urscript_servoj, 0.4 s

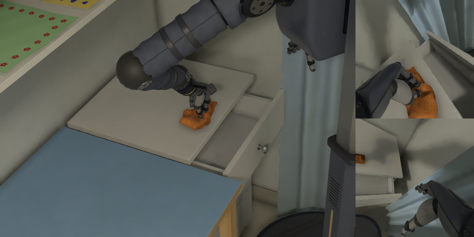R joints -27 8 -40 136 -33 -79 34, 280 -69 930, 0 0 -100, 100 0 0, 96, tips 15 -12 123, 21 106 124, 4 106 125, -13 107 122, -28 104 102. L joints 17 64 -68 103 59 -19 -18, 352 248 800, 0 1 -100, -58 82 1, 3, tips 14 -30 124, 21 -47 125, 2 -49 125, -13 -47 122, -28 -49 109. Torso joints 837. Base. Camera -1027 841 1962, 74 -27 -62, -41 -91 -9
servoj([-0.4686, 0.1458, -0.6995, 2.3772, -0.5688, -1.3784, 0.5901]) # right
rq_move(0) # right
set_thumb([0.015, -0.012, 0.123]) # right
set_index([0.021, 0.106, 0.124]) # right
set_middle([0.004, 0.106, 0.125]) # right
set_ring([-0.013, 0.107, 0.122]) # right
set_little([-0.028, 0.104, 0.102]) # right
servoj([0.3044, 1.1099, -1.1912, 1.8006, 1.0251, -0.3401, -0.3115]) # left
rq_move(247) # left
set_thumb([0.014, -0.030, 0.124]) # left
set_index([0.021, -0.047, 0.125]) # left
set_middle([0.002, -0.049, 0.125]) # left
set_ring([-0.013, -0.047, 0.122]) # left
set_little([-0.028, -0.049, 0.109]) # left
set_torso([0.837])
set_base([0.000, 0.000, 0.0000])

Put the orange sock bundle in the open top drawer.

servoj([0.2956, 1.2205, -1.1232, 1.9876, 0.9706, -0.4201, -0.1892]) # left
rq_move(255) # left
set_thumb([0.020, -0.068, 0.108]) # left
set_index([0.018, -0.028, 0.115]) # left
set_middle([0.005, -0.037, 0.119]) # left
set_ring([-0.012, -0.047, 0.121]) # left
set_base([0.000, 0.000, -0.0003])
